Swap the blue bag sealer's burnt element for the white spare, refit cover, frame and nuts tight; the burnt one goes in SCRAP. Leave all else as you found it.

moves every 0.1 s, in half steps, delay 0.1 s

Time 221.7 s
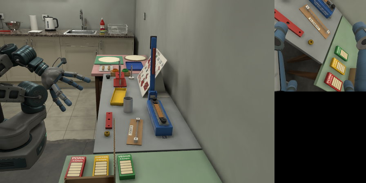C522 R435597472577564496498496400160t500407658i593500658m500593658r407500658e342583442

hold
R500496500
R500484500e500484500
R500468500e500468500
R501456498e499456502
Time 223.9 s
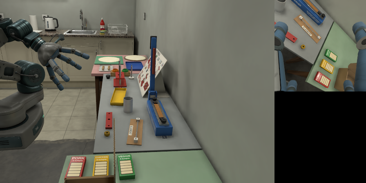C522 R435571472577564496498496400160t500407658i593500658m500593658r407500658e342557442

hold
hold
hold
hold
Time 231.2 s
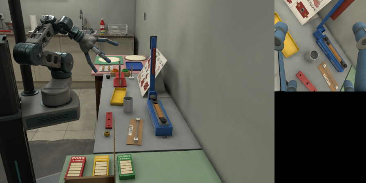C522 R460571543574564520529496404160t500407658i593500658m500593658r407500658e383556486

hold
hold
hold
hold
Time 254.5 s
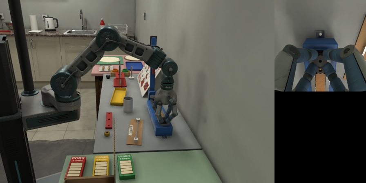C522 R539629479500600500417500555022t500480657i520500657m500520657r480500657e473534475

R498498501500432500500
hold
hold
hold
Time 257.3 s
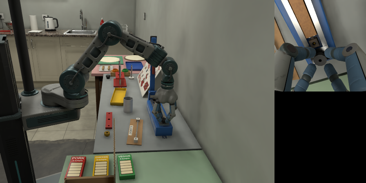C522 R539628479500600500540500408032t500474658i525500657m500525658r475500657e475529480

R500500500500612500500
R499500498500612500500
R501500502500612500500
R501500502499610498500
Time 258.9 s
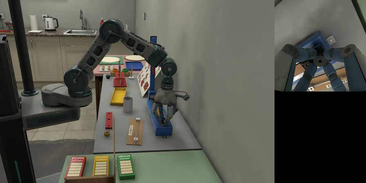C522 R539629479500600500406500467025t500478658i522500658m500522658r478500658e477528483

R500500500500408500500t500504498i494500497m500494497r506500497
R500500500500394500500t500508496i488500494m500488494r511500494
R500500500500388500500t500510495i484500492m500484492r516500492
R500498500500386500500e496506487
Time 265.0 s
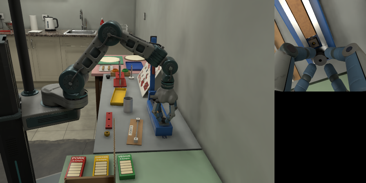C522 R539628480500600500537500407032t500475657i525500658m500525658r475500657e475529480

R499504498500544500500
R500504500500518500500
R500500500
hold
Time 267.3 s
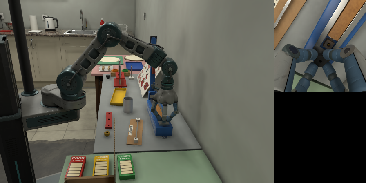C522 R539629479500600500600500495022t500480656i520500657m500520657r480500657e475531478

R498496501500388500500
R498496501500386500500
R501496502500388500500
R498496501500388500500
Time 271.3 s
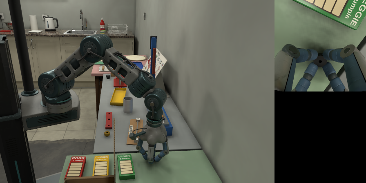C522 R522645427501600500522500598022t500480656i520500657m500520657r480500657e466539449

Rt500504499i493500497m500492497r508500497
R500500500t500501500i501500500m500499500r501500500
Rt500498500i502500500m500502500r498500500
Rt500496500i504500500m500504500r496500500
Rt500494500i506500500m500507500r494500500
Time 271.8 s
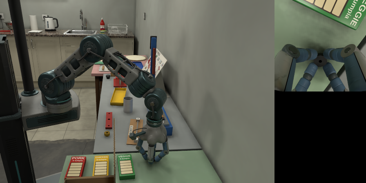C522 R522645427500600500522500598024t500478657i522500657m500522658r478500657e466539449

Rt500494500r494500500
Rt500497500
hold
Rt500500501
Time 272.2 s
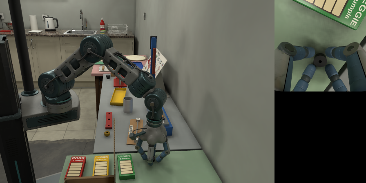C522 R521645427500600500522500598037t500472657i528500657m500528658r472500657e466539449

R500498500
R500492500
R500488500
R501476502
R500460506
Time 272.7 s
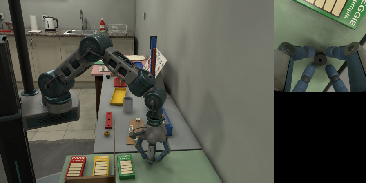C522 R521644427500600500522500598038t500472658i528500657m500529658r471500657e465538449

R501448527500504500500
R507448560501510502500
R512458592501516502500
R513472611500518500500
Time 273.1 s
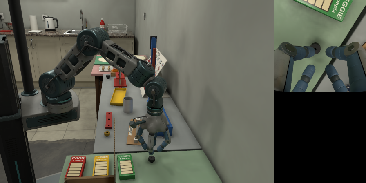C522 R522634433500600500525500597038t500472658i528500657m500529658r471500657e462533453

R510482616500518500500
R511486618501518502500
R513486619501518502500
R512486617500518500500
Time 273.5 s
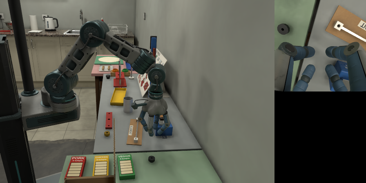C522 R525629458500600500538500592038t500472658i528500657m500529658r471500657e462528465

R511484618500520500500e505496548
R512484617500520500500
R512486615502518501500
R513486619502518501500
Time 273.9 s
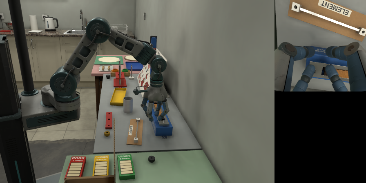C522 R527626483500600499551501586038t500472658i528500657m500529658r471500657e464526477

R511486618500518500500
R511484618500518500500
R512486617502518499500
R512486617502520499500
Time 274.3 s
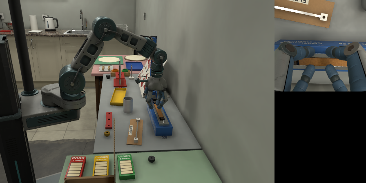C522 R529623509500600499562501578038t500472658i528500657m500529658r471500657e468526489

R511486613500518500500
R510486607500518500500
R509490591500514500500
R507492569500510500500
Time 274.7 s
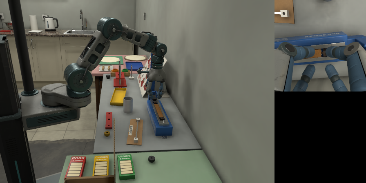C522 R532620533500600500573500568038t500472658i528500657m500529658r471500657e472528503

R503494541502506499500
R502498516
R501500502
R500500500500500500500
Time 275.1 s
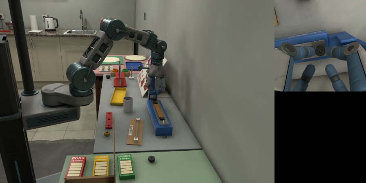C522 R533618543500600500576500565038t500472658i528500657m500529658r471500657e474529509

hold
hold
R502520499t500503499i497500499m500495498r503500499
R502540499t500506497i492500497m500490496r508500497e511518501
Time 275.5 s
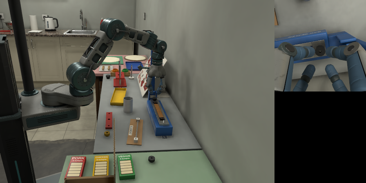C522 R533618543500600500576500565038t500472658i528500657m500529658r471500657e474529509

R499550498t500502499i497500499m500496499r503500499
R499544498t500504499i494500498m500493498r506500498
R500528500t500506498i491500496m500491496r509500496
R499516502t500497502i503500502m500504502r497500502
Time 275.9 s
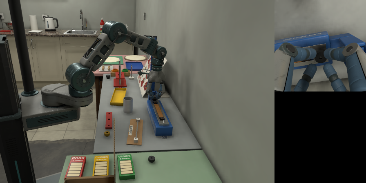C522 R533628543500600500576500565027t500476656i523500656m500522656r477500656e477532510

Rt500495502i506500503m500508503
R500506500t500494503i507500504m500509504r492500504
Rt500498501i504500502m500505502r496500502
Ri501500500m500501500r499500500
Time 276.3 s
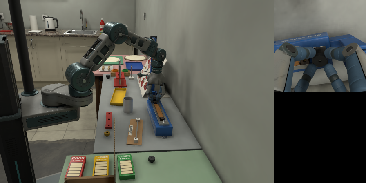C522 R533630543500600500576500565033t500473658i526500657m500526657r474500657e477533510

Rt500501499
hold
R500500500500498500500t500506500i494500500m500494500r505500500
R499500498500490500500t500505500i495500500m500495500
R500500500500470500500t500505500i495500500m500495500r505500500
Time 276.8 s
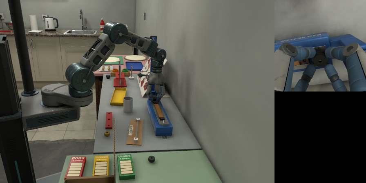C522 R533630543500600500576500565032t500475658i526500658m500526658r474500657e477533510

R500498500500444500500t500501500i499500500m500494500r505500500
R500498500500422500500r505500500
R500500500500406500500t500503498i496500498m500497498r503500498
R500500500500396500500t500509496i487500494m500490494r510500495
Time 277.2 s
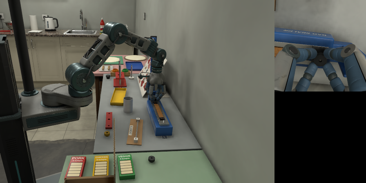C522 R533629543500600500546500589024t500477658i523500658m500521658r479500658e477533510

R500500500500394500500t500513494i480500490m500483490r516500491
R500500500500394500500t500514494i479500490m500480490r519500490
R500498500500394500500e498508494
R500498500500394500500m500481490
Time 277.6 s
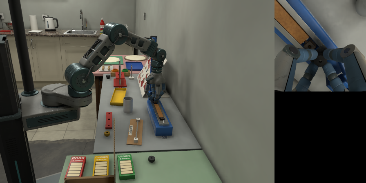C522 R533630543500600500471500596021t500480657i521500657m500520657r480500657e477534510

R499498498500394500500
R499498498500394500500
R499498498500394500500
R501498498502396499500
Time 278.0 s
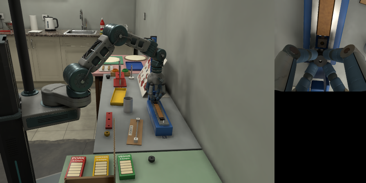C522 R533630543500600500412500547021t500480657i521500657m500520657r480500657e477535509

R502498499502396499500e498506492
R502498499500418500500
R502498499500458500500
hold
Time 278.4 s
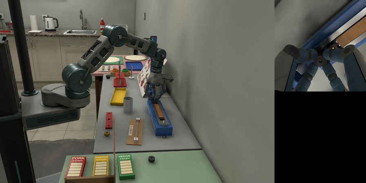C522 R533630543500600500403500477021t500480657i521500657m500520657r480500657e477536508

hold
R502494499499508498500t500509496i485500493m500485493r514500493
R500488500499520498500t500503499i495500498m500495498r505500498
R502488499500544500500t500499500i501500500m500501500r499500500
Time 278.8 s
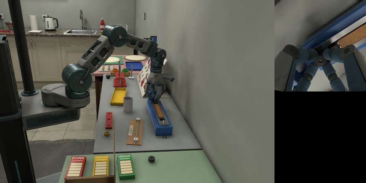C522 R533630543500600500404500473021t500480657i521500657m500520657r480500657e477536508

R502490499502570499500t500497500i503500500m500503500r497500500
R500492500500588500500t500497499i503500499m500503499r497500499
R498500501500596500500
R501502502500600500500t500498500i502500500r498500500e500502500
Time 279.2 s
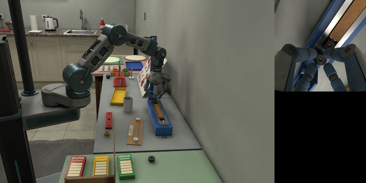C522 R533628543500600500402500520027t500477657i523500657m500524658r477500657e477535508

R499500498500602500500m500501500
R499500498500602500500
R501500502500600500500
R498500501498600501500r499500500
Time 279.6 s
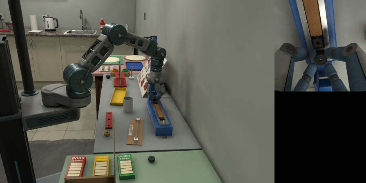C522 R533628543500600500442500581030t500475657i525500657m500525657r476500657e477534509

R500500500500602500500
R500500500500602500500
R500500500500600500500e502502499
R500500500500600500500
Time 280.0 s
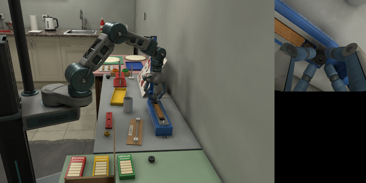C522 R533628543500600500513500599030t500475657i525500657m500525657r475500657e477533510

R499500498500596500500
R501506502500570500500
R501510502500542500500
R499508498500518500500
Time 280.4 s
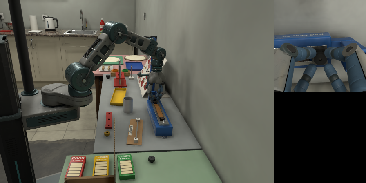C522 R533629543500600499571500570030t500475657i525500657m500525657r475500657e477533510

hold
hold
hold
R500498500502494499500t500504500i495500500m500496500r504500500
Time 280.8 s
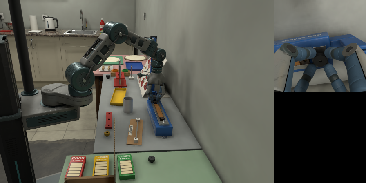C522 R533630543500600499576500564030t500475657i525500657m500525657r475500657e477533510

R498498501502482499500
R500500500500458500500t500504500i495500500m500496500r504500500
R501500502500432500500t500499500i501500500m500501500r504500500
R500500500500412500500t500502499i495500498m500496499r503500499
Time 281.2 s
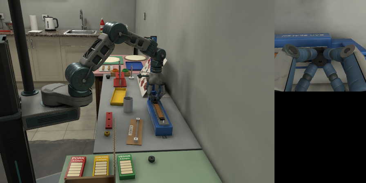C522 R533629543500600500560500580025t500478658i522500658m500522657r478500657e477533510

R500500500500400500500t500507497i489500495m500491496r508500496
R500500500500394500500t500510495i484500492m500485493r513500493
R500500500500394500500i484500492r514500493e501510496
R500500500500394500500
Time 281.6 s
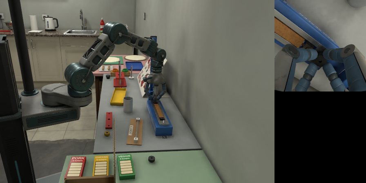C522 R533630543500600500490500600022t500479656i521500657m500521657r479500657e477533509

R500498500500394500500i485500493r513500494
R500498500500394500500t500508497
R500498500499394498500
R500498500499394498500
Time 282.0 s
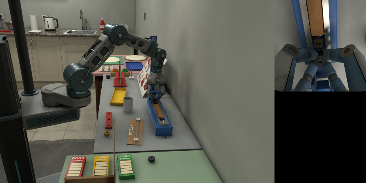C522 R533629543499600500423499563022t500479656i521500657m500521657r479500657e477535509

R500498500500394500500e499508496
R500500500500394500500
R500498500500402500500
R500498500500438500500
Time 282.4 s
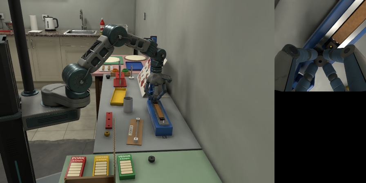C522 R533629543500600500400500490022t500479657i521500657m500521657r479500657e477536508

hold
Rt500507497i488500494m500489495r511500495
Rt500505498i490500496m500491496r508500496
Rt500504498i492500497m500493497r506500497
R500494500500506500500t500501499i497500499m500498499r502500499
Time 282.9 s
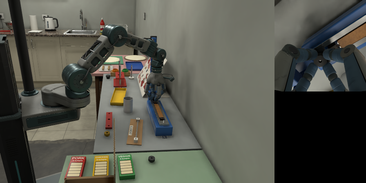C522 R533629543500600500404500472023t500479657i521500657m500521657r479500657e477536508

R500490500500518500500t500499500i501500500m500501500r499500500
R500490500500542500500t500498500i503500500m500503500r498500500
R500494500500568500500t500498500
R500502500500590500500r498500500
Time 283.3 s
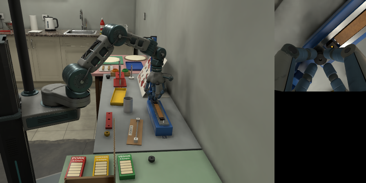C522 R533628543500600500400500495026t500477657i523500658m500523657r478500657e476535508

R500502500500602500500t500498500i502500500r498500500e499502498
R500500500500606500500m500501501
R499500498500608500500t500499501
R500500500500608500500r499500501
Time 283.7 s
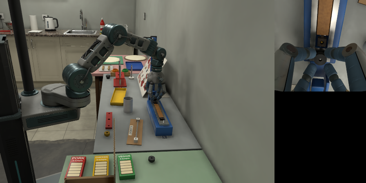C522 R533628543500600500423500564030t500475657i525500658m500525657r476500657e477535508

R501500502500606500500m500501500
R500500500500606500500
R500500500500608500500
R500500500500608500500e500500500
